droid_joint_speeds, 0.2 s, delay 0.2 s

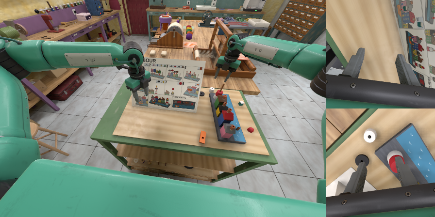R joints 103 28 -112 58 -72 82 56, 769 -272 151, 1 0 -100, -49 -87 -1, 52. L joints 107 43 -102 114 -80 84 129, 522 174 170, 1 0 -100, 87 -50 1, 57. Torso joints 617. Base. Camera 132 10 554, 64 9 -76, 14 -99 0

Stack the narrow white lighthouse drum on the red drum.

[-0.30, -0.15, 0.00, -0.30, -0.04, -0.18, -0.15, 0.53, 0.00, 0.01, 0.00, 0.01, 0.00, 0.00, 0.00, 0.48, 0.001, 0.000, 0.000, 0.00]
